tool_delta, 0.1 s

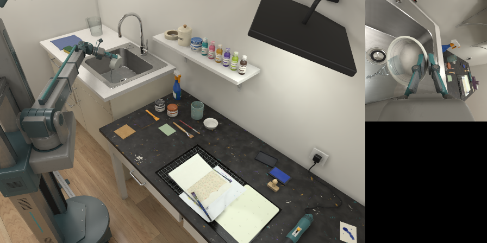R -473 972 1826, 89 41 20, 45 -72 -53, 7. Base. Camera 1222, 1 66 76, 100 -2 0

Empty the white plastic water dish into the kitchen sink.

R504493495483506487493 B500500500
